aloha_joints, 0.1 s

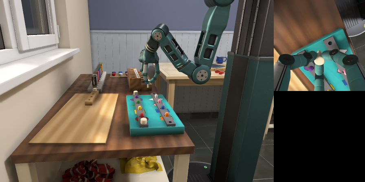R joints 3 3 138 -35 -112 -146, 360 -77 916, 0 -1 -100, -51 86 -1, 13, tips 0 -14 151, 12 7 151, -15 9 151. Torso joints 668. Base. Camera 517 827 1154, -10 -95 -31, -99 11 1
[0.059, 0.053, 2.412, -0.617, -1.947, -2.547, 0.09, 0.000, -0.014, 0.151, 0.012, 0.007, 0.151, -0.015, 0.009, 0.151, 0.668, 0.000, 0.000, 0.000]

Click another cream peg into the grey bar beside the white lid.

[0.044, -0.035, 2.469, -0.617, -1.936, -2.521, 0.29, 0.000, 0.022, 0.123, -0.030, -0.017, 0.107, 0.028, -0.016, 0.107, 0.668, 0.000, 0.000, 0.000]
